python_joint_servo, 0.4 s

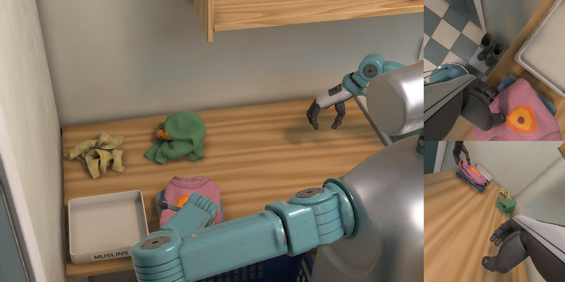R joints 74 38 -68 83 86 -61 -25, 562 -149 113, 0 0 -100, 47 88 0, 36, tips 15 21 124, 21 72 125, 4 72 125. L joints 63 90 -89 131 53 -42 -148, 404 342 67, 83 -35 -43, 40 -17 90, 24, tips 15 -25 124, 21 -65 124, 4 -63 124. Torso joints 330. Base. Camera -586 760 1234, 69 -33 -64, -42 -91 1
right.servo_j([1.287, 0.668, -1.187, 1.447, 1.504, -1.063, -0.432])
right.gripper.move(0.036)
right.move_thumb(0.015, 0.021, 0.124)
right.move_index(0.021, 0.072, 0.125)
right.move_middle(0.004, 0.072, 0.125)
left.servo_j([1.107, 1.567, -1.548, 2.289, 0.918, -0.740, -2.586])
left.gripper.move(0.024)
left.move_thumb(0.015, -0.025, 0.124)
left.move_index(0.021, -0.065, 0.124)
left.move_middle(0.004, -0.063, 0.124)
torso.move(0.330)
base.move(0.000, 0.000, 0.000)

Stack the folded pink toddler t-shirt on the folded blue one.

right.servo_j([1.288, 0.668, -1.187, 1.448, 1.503, -1.063, -0.430])
left.servo_j([1.124, 1.565, -1.527, 2.298, 0.999, -0.827, -2.614])
left.gripper.move(0.036)
left.move_thumb(0.015, -0.024, 0.124)
left.move_index(0.021, -0.073, 0.125)
left.move_middle(0.004, -0.078, 0.126)
